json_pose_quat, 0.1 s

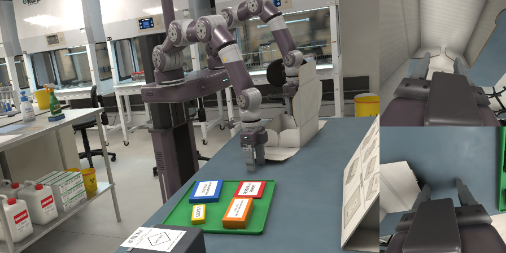R 481 -311 16, 0 0 -100, 5 -100 0, 66. L 458 122 87, 1 0 -100, -100 -6 -1, 60. Base. Camera 1085 -1358 461, -62 75 -23, 78 60 -14
{"right": {"position": [0.481, -0.311, 0.016], "rotation": [0.001, -1.000, -0.026, 0.002], "gripper": 0.066}, "left": {"position": [0.458, 0.122, 0.087], "rotation": [0.004, -0.728, 0.685, -0.004], "gripper": 0.060}, "base": [0.000, 0.000, 0.000]}

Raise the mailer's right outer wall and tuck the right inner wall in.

{"right": {"position": [0.482, -0.310, 0.015]}, "left": {"position": [0.456, 0.123, 0.078], "rotation": [0.001, -0.728, 0.685, 0.000], "gripper": 0.062}}
